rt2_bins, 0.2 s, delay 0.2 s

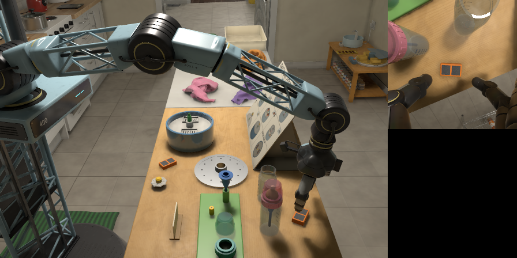R 946 27 94, -11 3 -99, 28 96 0, 76, tips 0 -51 176, 30 122 159, 0 48 178, -30 123 158. Base. Camera 877 -820 804, -25 82 -51, 96 27 -5

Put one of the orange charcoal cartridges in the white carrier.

0 127 127 108 128 128 127 126 128 128 128 128 128 128 128 128 128 128 128 128 128 128 128
